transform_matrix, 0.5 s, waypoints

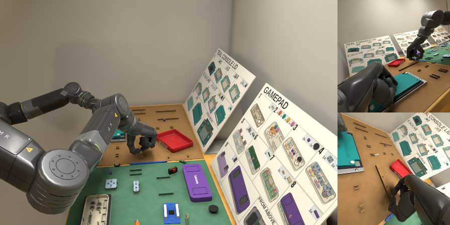R 504 -58 15, 0 0 -100, 92 38 0, 0, tips 17 35 107, 19 54 108, 6 45 62, -10 43 56, -22 42 51. L 446 161 25, 18 -63 -76, -77 39 -51, 0, tips 21 -44 80, 17 -50 125, 6 -43 74, -10 -40 66, -22 -39 60. Base. Camera 279 -889 538, 33 85 -41, 93 -36 -1
right matrix: -0.383 0.924 0.001 0.504 0.924 0.383 0.000 -0.058 0.000 0.000 -1.000 0.015; gripper: 0.000; thumb: 0.017 0.035 0.107; index: 0.019 0.054 0.108; middle: 0.006 0.045 0.062; ring: -0.010 0.043 0.056; little: -0.022 0.042 0.051
left matrix: -0.617 -0.766 0.182 0.446 -0.673 0.394 -0.626 0.161 0.408 -0.508 -0.758 0.025; gripper: 0.000; thumb: 0.021 -0.044 0.080; index: 0.017 -0.050 0.125; middle: 0.006 -0.043 0.074; ring: -0.010 -0.040 0.066; little: -0.022 -0.039 0.060
base: 0.000 0.000 0.000

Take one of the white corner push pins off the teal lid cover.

right matrix: -0.383 0.924 0.000 0.504 0.924 0.383 -0.001 -0.057 -0.001 0.000 -1.000 0.012; gripper: 0.001; thumb: 0.018 0.040 0.103; index: 0.020 0.048 0.105; middle: 0.006 0.045 0.063; little: -0.021 0.042 0.051
left matrix: -0.615 -0.769 0.176 0.446 -0.675 0.397 -0.622 0.160 0.409 -0.501 -0.763 0.021; thumb: 0.021 -0.044 0.081; index: 0.016 -0.055 0.125
